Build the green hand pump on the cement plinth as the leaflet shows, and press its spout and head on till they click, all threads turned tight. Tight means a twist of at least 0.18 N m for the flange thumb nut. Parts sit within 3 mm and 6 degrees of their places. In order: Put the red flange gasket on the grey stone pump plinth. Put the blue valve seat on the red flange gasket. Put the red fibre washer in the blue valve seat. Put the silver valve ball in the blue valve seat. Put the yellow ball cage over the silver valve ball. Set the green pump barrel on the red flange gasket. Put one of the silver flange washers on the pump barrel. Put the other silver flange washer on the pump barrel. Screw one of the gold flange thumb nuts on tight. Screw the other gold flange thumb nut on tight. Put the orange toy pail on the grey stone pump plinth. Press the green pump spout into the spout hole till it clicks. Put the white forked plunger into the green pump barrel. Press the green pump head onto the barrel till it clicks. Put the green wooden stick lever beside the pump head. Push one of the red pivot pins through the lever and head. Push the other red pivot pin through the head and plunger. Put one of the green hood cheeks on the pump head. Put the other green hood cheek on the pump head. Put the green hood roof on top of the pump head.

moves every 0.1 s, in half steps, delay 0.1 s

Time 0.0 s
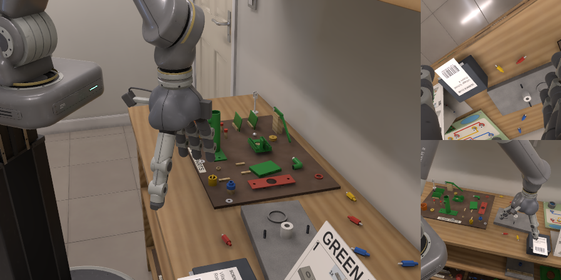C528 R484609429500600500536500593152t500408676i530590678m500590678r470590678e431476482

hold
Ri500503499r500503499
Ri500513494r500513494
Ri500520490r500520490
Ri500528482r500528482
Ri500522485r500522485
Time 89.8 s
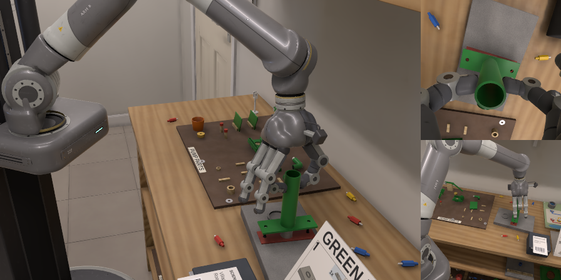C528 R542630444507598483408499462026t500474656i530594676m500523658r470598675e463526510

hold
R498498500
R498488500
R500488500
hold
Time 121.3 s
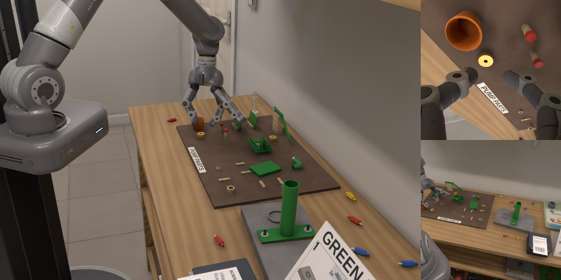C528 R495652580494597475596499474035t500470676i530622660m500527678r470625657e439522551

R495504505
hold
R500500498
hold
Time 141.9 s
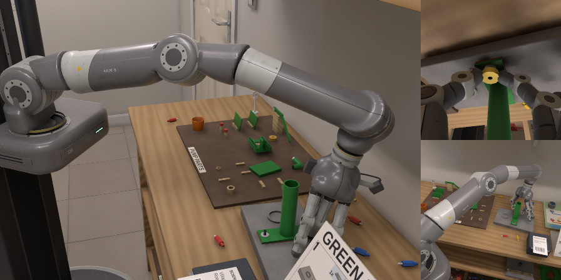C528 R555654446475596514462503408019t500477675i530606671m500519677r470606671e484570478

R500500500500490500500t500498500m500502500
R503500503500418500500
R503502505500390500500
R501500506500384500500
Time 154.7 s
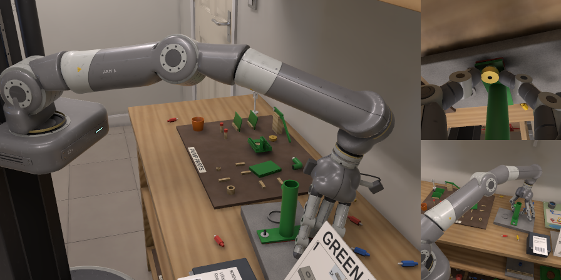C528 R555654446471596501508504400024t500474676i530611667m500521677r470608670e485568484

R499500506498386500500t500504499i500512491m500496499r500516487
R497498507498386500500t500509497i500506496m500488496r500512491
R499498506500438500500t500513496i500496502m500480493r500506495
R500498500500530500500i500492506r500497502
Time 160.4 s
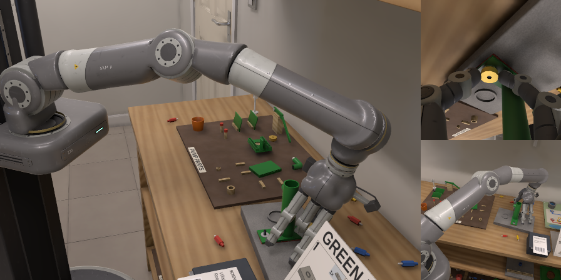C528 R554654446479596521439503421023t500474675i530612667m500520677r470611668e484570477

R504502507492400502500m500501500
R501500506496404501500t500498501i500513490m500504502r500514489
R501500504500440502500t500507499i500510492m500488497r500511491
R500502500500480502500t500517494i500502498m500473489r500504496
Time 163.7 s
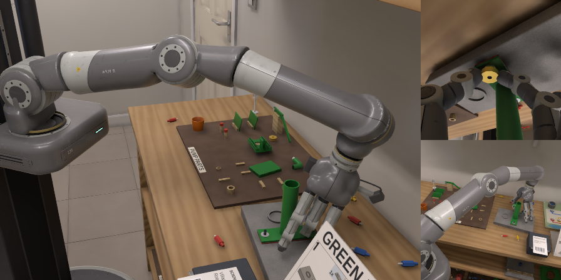C528 R554654446475596515449500414019t500476675i530603672m500518676r470604672e484571478

R500500500500504500500t500499500m500502500
hold
hold
hold
Rt500500499
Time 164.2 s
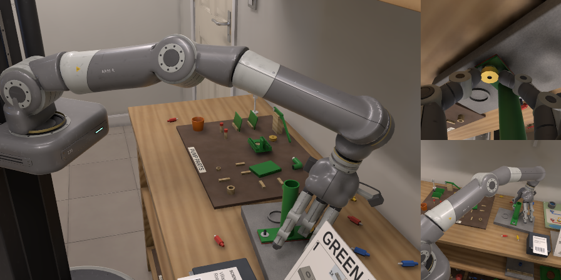C528 R554654446475596515447500415023t500474675i530608669m500520676r470609669e484571478

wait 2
R500500500500462500500
R500502502500426500500m500499499
R501502506500414500500
R501500504500420500500t500498501i500516488m500503501r500516488
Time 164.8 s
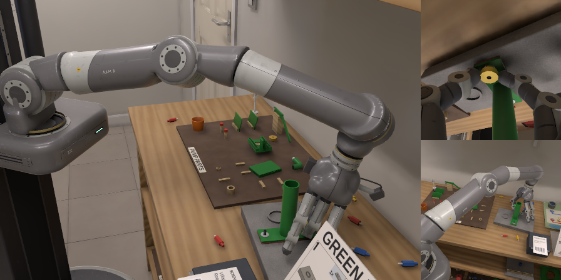C528 R554654446471596506480500402023t500473674i530608669m500520676r470609669e485570482

R502500502500450500500t500507499i500513491m500488497r500512491
Rt500517494i500504497m500473489r500503497
R500502500500498500500t500524491i500493505m500464482r500494504
R500500502500508500500t500518493i500492506m500473488r500492506
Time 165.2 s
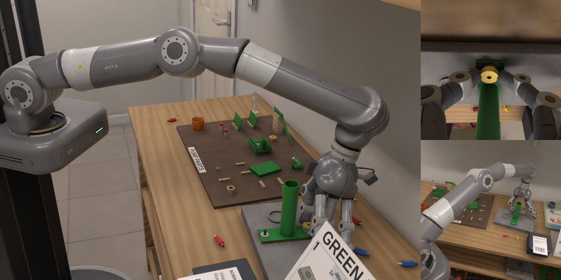C528 R555654446471596497511500401019t500475674i530618663m500517676r470617663e485568484

R500500500500544500500t500519493i500492505m500473488r500492505
R497500497500582500500t500521492i500492505m500469485r500492505
R497500495500600500500t500523490i500492505m500465482r500492505
R497500495500594500500t500518493m500473487
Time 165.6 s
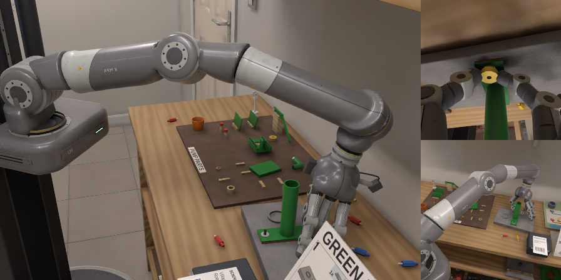C528 R554654446472596508470500404018t500476674i530608669m500517676r470608669e485572479

R497500497500560500500t500506498i500501499m500490497r500501500
Rt500499500i500505497m500501500r500505497
Rt500499500m500502500
Rm500501500
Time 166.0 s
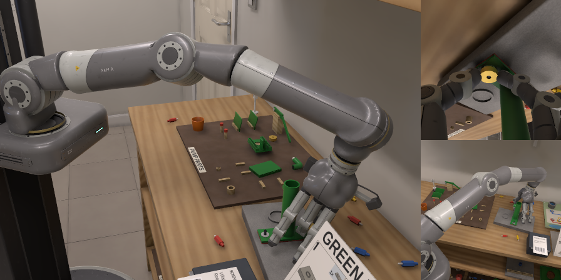C528 R554654446477596518439500421021t500474675i530608669m500519676r470608669e484570478

Rr500501499
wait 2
R502500500502460500500
R504500501502420500500m500499500
R505500505500404500500t500501499
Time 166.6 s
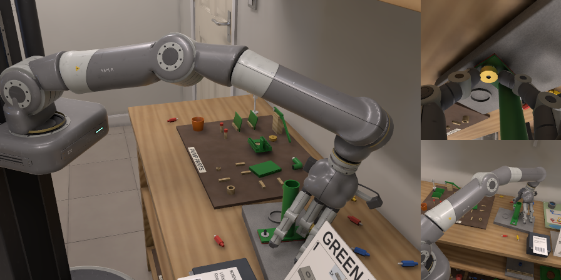C528 R554654446474596513456501410023t500473675i530610668m500519676r470610668e485572478

R503500505498402500500
R501500506498402500500
R501500506500408500500t500502500i500514489m500497500r500514490e495448552
R501500504500444500500t500511497i500509493m500482494r500509494
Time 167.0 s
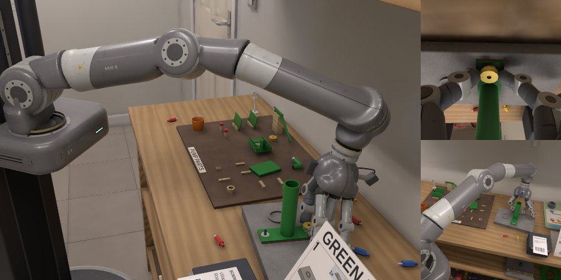C528 R555654446472596492528500404023t500474674i530610668m500520676r470610668e485565488

R500500502500482500500t500521493i500500499m500469486r500500501
R500502500500498500500t500523491i500492506m500465481r500492506
R500500500500508500500t500524490m500465481
R500500498500544500500t500524490i500492505m500465481r500494504
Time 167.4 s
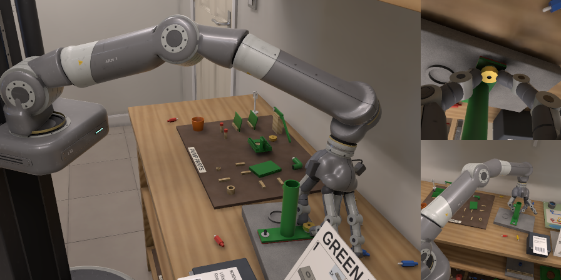C528 R555654446473596487543500410018t500476674i530613666m500517676r470613667e484564489

R499500496500582500500i500492505
R499500494500598500500t500519493i500492505m500471486r500500499
R499500494500594500500t500513496i500495503m500480492r500502499
R499500496500560500500t500505499i500501499m500493498r500502499
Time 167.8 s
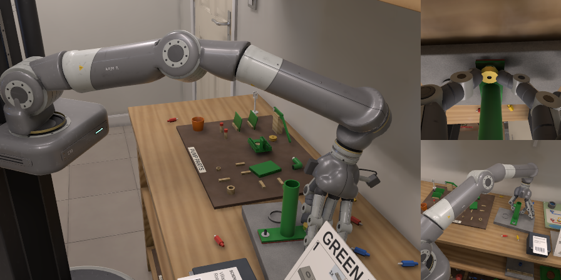C528 R555654446471596504486500401018t500476674i530604671m500517676r470604673e485573481

Rt500500499i500505497m500501500
Rt500499499i500505497m500502500
hold
hold
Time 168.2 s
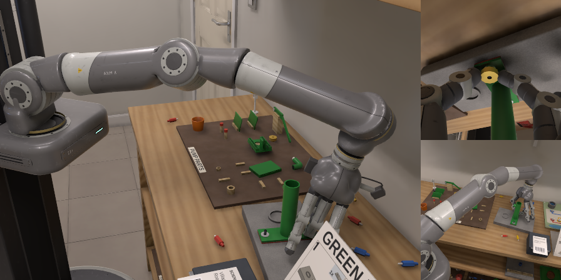C528 R555654446472596509469500405023t500473675i530608669m500520676r470606671e485574479

hold
hold
R498502502502460500500
R499502504502424500500t500500501i500516488r500516488
R501502506500444500500t500505499i500511492m500493498r500515488
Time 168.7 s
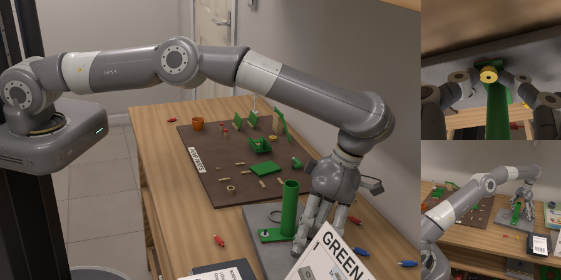C528 R555654446471596502497501400023t500473675i530611668m500519676r470609670e485571483

R500502502498480500500t500510497i500503498m500484495r500509493
Rt500516494i500492505m500474489r500499501
R500500500500508500500t500519493m500473488r500496503
R500500498500544500500t500521492i500492505m500471486r500496503
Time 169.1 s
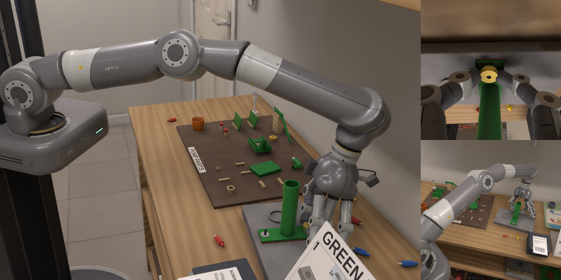C528 R555654446470596499503500400018t500475674i530612666m500517676r470614666e485570484

R499500496502584500500t500523491i500493505m500467483r500495503
R497500495502602500500t500520492i500493504m500471485r500495503
R495500497500598500500t500516494i500496502m500476489r500498501
R498500498500562500500t500506498i500501499m500491497r500502499
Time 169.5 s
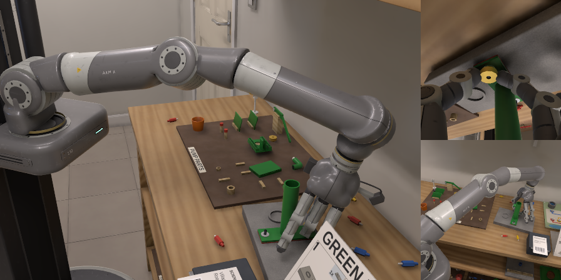C528 R554654446476595518440500420018t500475675i530604671m500516675r470608670e484571478

R503500495500522500500t500500499i500505497m500501501r500503498
R503500495500504500500t500499500m500502501r500503498
Rm500501500
hold
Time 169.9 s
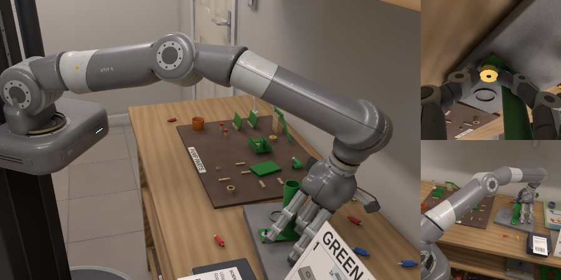C528 R554654446478595520432500427022t500473675i530609668m500518676r470609670e484570477

Rr500503498
Rt500501499
hold
R502498498
R503480493t500502499
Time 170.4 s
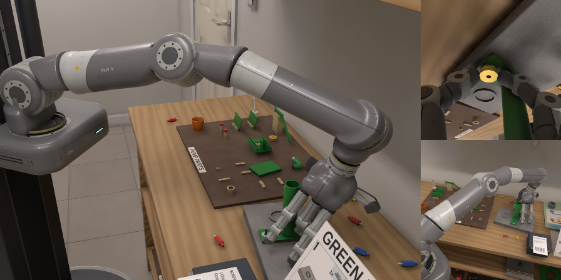C528 R554654446478595520432500427023t500473675i530609668m500519676r470612668e484570477

R503456485500498498500
R494434473500492492500
R486424464501486485500t500501501i500507495m500504501r500506495
R481412471501478477500t500499501i500510494m500505501r500509493e468398521
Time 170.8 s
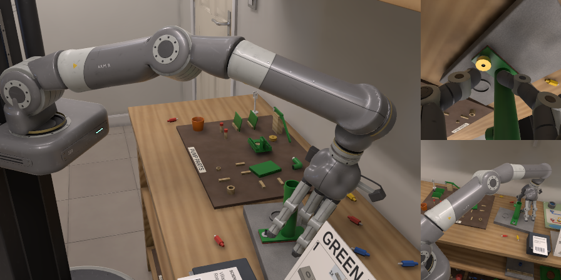C528 R554642440483597519436504423021t500474674i530610668m500519676r470612667e481562476

R478408482498472472500t500499502i500509494m500506502r500509492
R478412503495472468500t500498501i500508495r500509493
R481424525493472469500i500506495m500503501r500505496
R483436545491472469500i500505496r500505496
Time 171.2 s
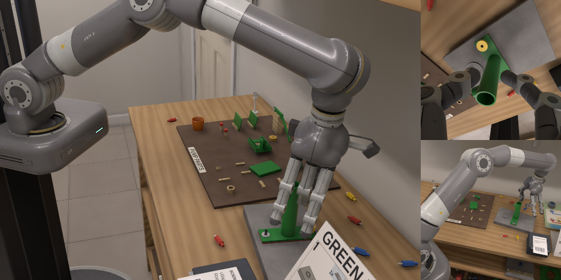C528 R549623440502599515457515411028t500473675i530622659m500524678r470619662e469535485

R487448570489472468500i500502498r500505496
R489458590487472468500i500504496r500504497
R491468608485472467500
R492480623483470467500
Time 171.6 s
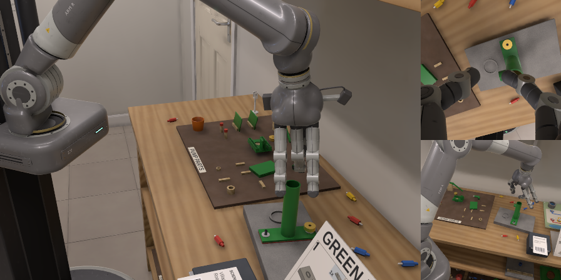C528 R548613459525596509481514403030t500473675i530622660m500525678r470624658e449514498

R494492630483468469500i500503497
R498500633481468471500r500501499
R500506631480468476500
R500510631481468480500
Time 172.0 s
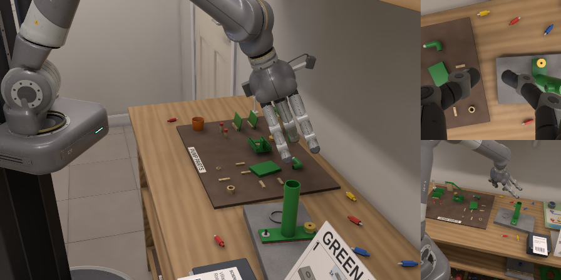C528 R547613488544590505508501400030t500472675i530621660m500525678r470623658e432504507

R501516629484468485500i500503497r500502498
R503522628485468489500
R505528628487468495500
R503534626487468499500i500503497
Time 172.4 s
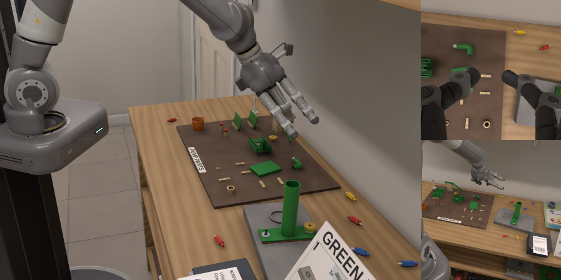C528 R547617516550586506532488406030t500472675i530620661m500525678r470623659e430503514

R504542622490466500500
R504550620493466504500t500497500i500503497m500503500
R506560613496472509500i500503497
R507568609501478512500i500506495
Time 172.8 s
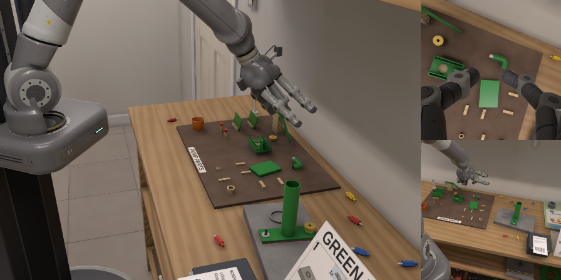C528 R548628543545588512554484417033t500471676i530618663m500527678r470623659e438509523

R507572597505486515500m500501500
R506572583508492519500
R504568567510496516500
R505562552507498515500
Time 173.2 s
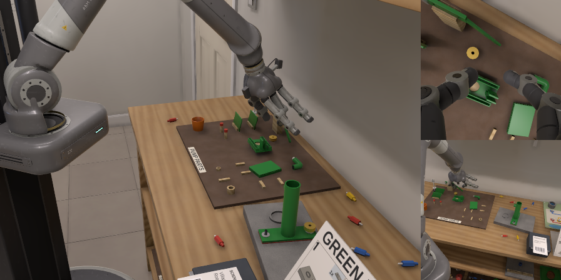C528 R548644562532593519561494421035t500470676i530624658m500528678r470623659e451519529

R504548536506498511500
R502536526
R501520512502500502500
R499506506
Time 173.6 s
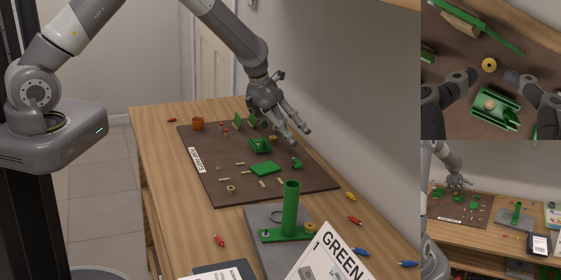C528 R549653569527594521562500422035t500470676i530624657m500528678r470623659e457525532

hold
R500500498
hold
hold
R504512501
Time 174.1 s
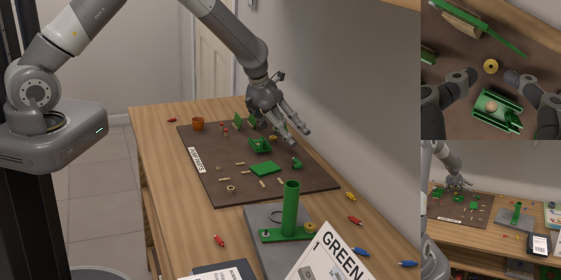C528 R549653569527594522562500422035t500470676i530624657m500528678r470623659e457525532

R509526504
R511532506498500502500
R509530504
R505524505
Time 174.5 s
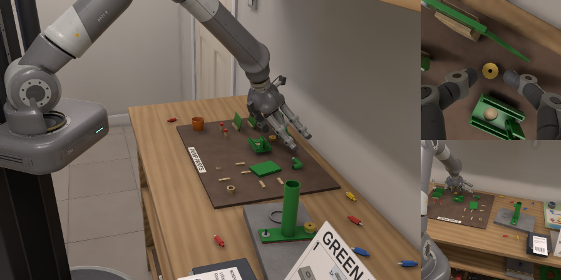C528 R551658570526594521562500422035t500470676i530624657m500528678r470623659e461530533

R503516503t500503500m500496500r500502498
R502506502t500504500m500495500
hold
Rt500504500m500495500
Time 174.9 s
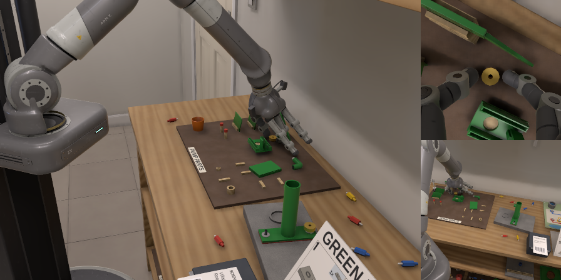C528 R551661571526594521562500422030t500471675i530624657m500525678r470622659e462532534

Rt500504500m500495500
Rt500504500m500495500
Rt500504500m500495500
Rt500501500m500498499
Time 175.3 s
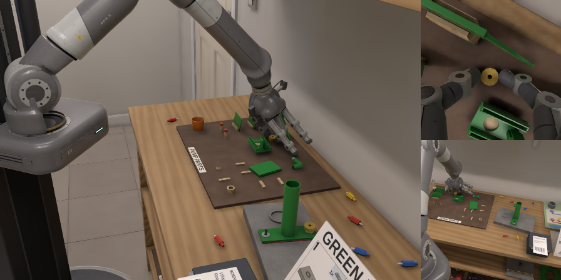C528 R551661571526594521562500422023t500474676i530624657m500520678r470622659e462531534

Rt500503499i500499501m500494498r500501499
Rt500506498i500495504m500490496r500497502
Rt500508498i500490508m500489496r500493506
R500496498m500489496r500492506
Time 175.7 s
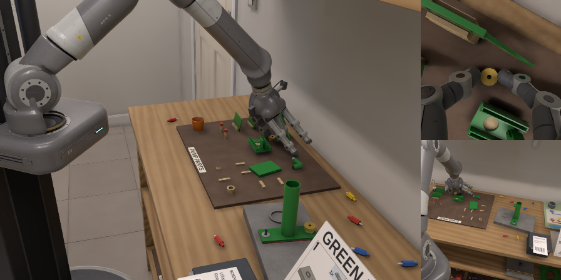C528 R551661571526594521562501422021t500474676i530620661m500519677r470617664e462531534

R502490498i500492506r500494505
R502482498i500492506r500495504
R500478500t500507498i500492505m500491498r500494504
R498486500t500504499i500492505m500495499r500497502
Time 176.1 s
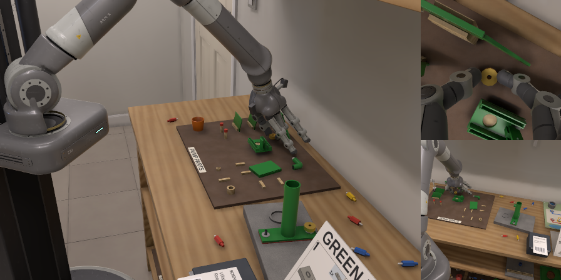C528 R552658570526594521562500422021t500475676i530610669m500519678r470610669e460530533

Ri500496502m500496499r500502499
Rt500503499i500497501r500507495
Ri500499500r500508495
R498496498i500501499r500505496
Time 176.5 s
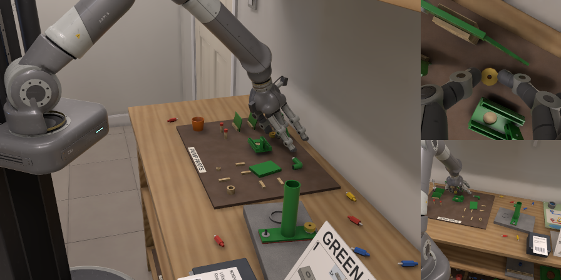C528 R551657570526594521562500422022t500475676i530604671m500519678r470611668e460530533

R490480490502500498500
R481462480501500496500
R473442469503500493500
R466432458502502491500
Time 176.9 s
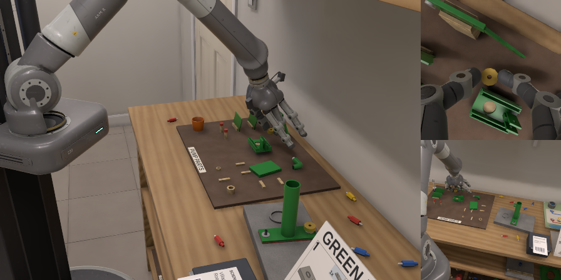C528 R548650566529593522562499422022t500474676i530606670m500519678r470609669e454522529

R459422443501502487500
R455414432503500485500t500504498i500501500
R456416420505500485500t500505498i500499501m500493497
R458422411505502485500t500506498i500496502m500492497r500503498
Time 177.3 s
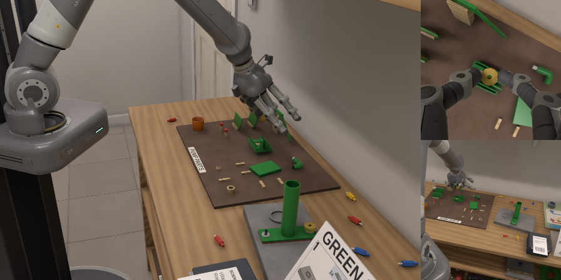C528 R539632552540588524561494421021t500475676i530607670m500519678r470609670e437507516

R461432404505502485500i500493504m500491497r500501499e414456443
R464440399505500485500t500507498i500493504m500490497e420466452
R469450394503500487500i500493503m500489496r500499500
R474460389503500487500t500508497i500495502r500501499
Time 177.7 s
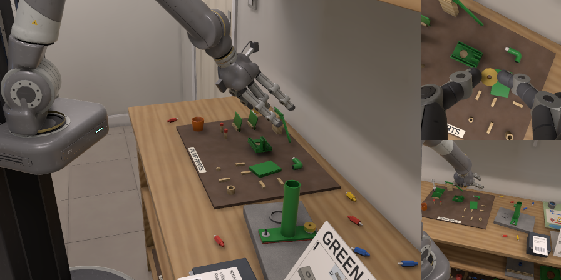C528 R531618530551582527559489420021t500475676i530599674m500519678r470605672e420499504

R477468384502498489500i500496502
R482474379501498494500
R485482376499494496500
R489490373498490498500
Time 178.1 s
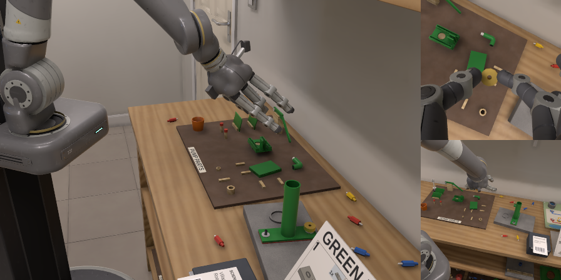C528 R527612503555578529560486421020t500475675i530595676m500519678r470603673e412498499

R493496373497488503500
R495502372493486508500
R497508372494486510500
R497514374495486513500
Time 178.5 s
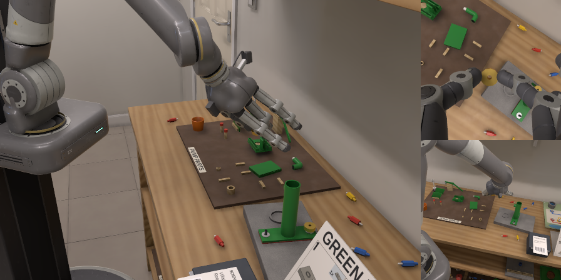C528 R526612475549581531568486428020t500475675i530595676m500519678r470603673e419500491

R497526376493486516500
R501538381491486516500
R505554392494486518500
R509568410494486518500
